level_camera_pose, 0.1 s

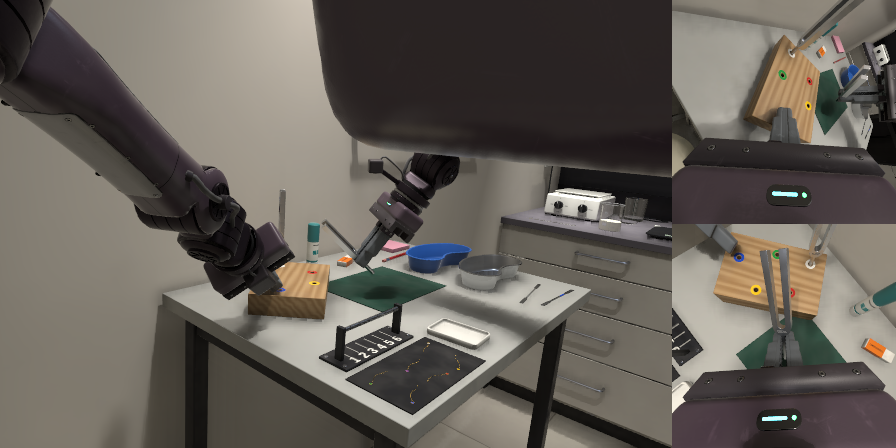R 62 229 825, -55 83 -4, -24 -12 96, 5. L -82 245 709, 26 57 78, 80 -58 15, 0. Camera 297, 1 20 98, 100 -7 0
R515557456445583496476488596005 L480561427526557578580442515000

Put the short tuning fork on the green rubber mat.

R519559459458591497471489595000 L480562427526557577580442515000
